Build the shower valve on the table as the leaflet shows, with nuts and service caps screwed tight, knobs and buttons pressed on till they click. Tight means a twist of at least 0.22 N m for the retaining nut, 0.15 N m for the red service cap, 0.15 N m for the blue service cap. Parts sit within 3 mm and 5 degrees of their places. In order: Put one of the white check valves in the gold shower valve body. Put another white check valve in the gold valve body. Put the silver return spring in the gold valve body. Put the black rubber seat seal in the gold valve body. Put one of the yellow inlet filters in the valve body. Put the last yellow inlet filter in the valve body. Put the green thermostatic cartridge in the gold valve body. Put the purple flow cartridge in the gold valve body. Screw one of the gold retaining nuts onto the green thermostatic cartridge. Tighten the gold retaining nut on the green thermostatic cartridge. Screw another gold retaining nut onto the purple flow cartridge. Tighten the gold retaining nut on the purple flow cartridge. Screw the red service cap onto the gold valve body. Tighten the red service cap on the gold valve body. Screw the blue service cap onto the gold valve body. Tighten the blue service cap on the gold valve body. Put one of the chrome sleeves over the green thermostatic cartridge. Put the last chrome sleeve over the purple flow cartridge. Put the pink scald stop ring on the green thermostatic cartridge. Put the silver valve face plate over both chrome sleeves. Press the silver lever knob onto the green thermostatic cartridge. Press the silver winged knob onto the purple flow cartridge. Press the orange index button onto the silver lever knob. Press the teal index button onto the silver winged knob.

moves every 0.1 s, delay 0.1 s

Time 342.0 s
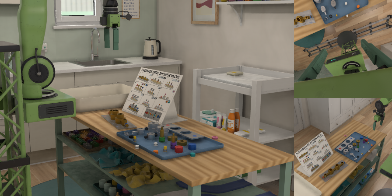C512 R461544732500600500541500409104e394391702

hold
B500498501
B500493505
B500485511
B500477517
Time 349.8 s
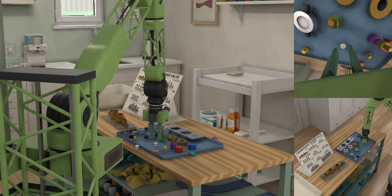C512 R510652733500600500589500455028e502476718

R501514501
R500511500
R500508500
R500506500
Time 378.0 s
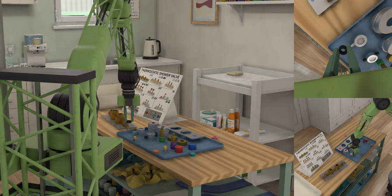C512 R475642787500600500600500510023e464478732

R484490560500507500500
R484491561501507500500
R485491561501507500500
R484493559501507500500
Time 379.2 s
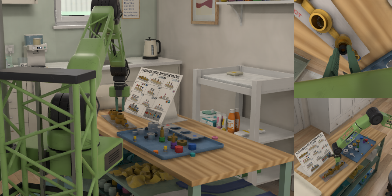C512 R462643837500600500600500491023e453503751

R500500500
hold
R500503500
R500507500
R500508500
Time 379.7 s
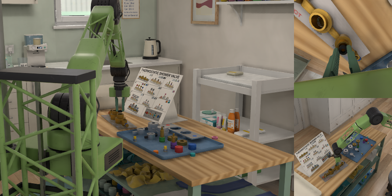C512 R462644837500600500600500491023e454503751

R500505500500501500500
R500503500500506500500
R500502500500512500500
R500502499500514500500
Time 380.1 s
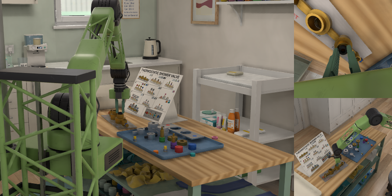C512 R462646837500600500598500482023e454504752

R500502500500514500500
R500502500500511500500
R500501500500507500500
hold
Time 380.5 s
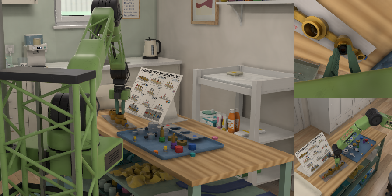C512 R462647837501600500594500466023e454505752

R500501500500501501500
hold
R501500500500500500500
hold
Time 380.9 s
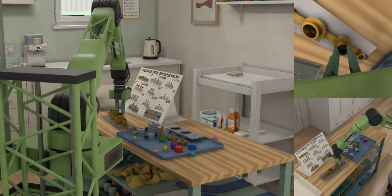C512 R462647837500600500594500465023e454505752

R500500500500500500509
hold
hold
hold
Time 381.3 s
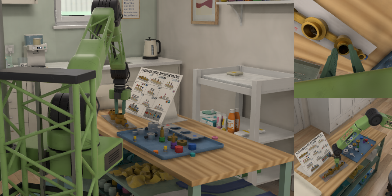C512 R462647837500600500594500465031e454505752

hold
hold
R501490495
R504479486500501500500
R508477468500502500500
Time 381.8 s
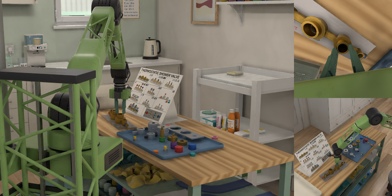C512 R462643834500600500594500465032e454500750

R513485452500503500494
R515492444500504500500
R516496440499504500492
R515500440499504500500
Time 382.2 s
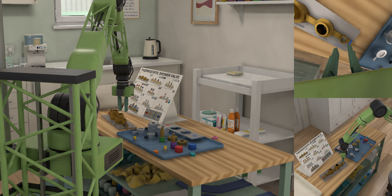C512 R469638811500600501592500460022e459485739

R516501440499504500500
R516501439499504500500
R516502439499504500500
R516502439500505500500
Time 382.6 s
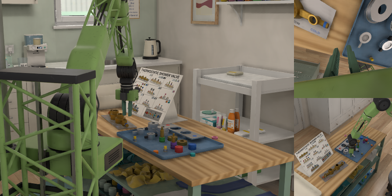C512 R476639785500600500589500455022e465475730

R515502440500505500500
R515505442499504500500
R515509446499503500500
R512515455499502500500
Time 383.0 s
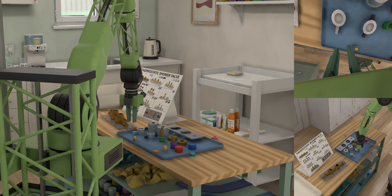C512 R482641760500600501586500449022e472469723

R508519467499502500500
R504521482
R502518493
R501510499
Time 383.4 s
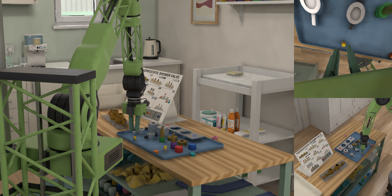C512 R485649751500600500585500448022e477473726

hold
R500500500
hold
R500502500
R500509500
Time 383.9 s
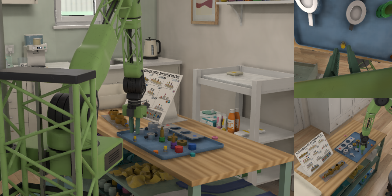C512 R485650751500600500585500448022e478474726

R501516501
R501516501
R500510500
R500505500
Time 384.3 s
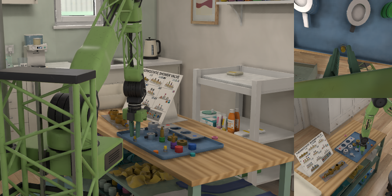C512 R485656751500600500585500448022e479479730

hold
R500500500
R500500500500500500484
R500500500
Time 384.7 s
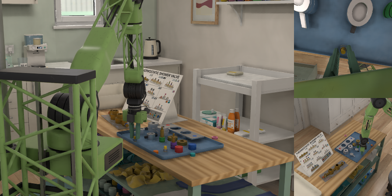C512 R485657751500600500585500448022e479480731

hold
hold
hold
hold
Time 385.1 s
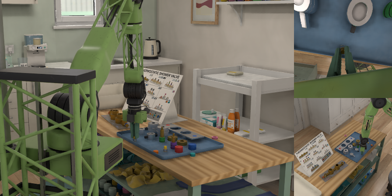C512 R485657751500600500585500448011e479480731

hold
hold
R499487502
R498474507
R493468523
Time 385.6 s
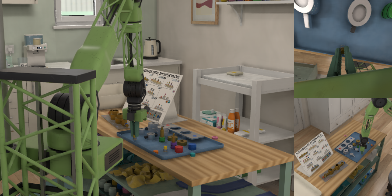C512 R485651752500600500585500448011e477475727

R487472542
R483480555
R482487559
R482493561501499500500
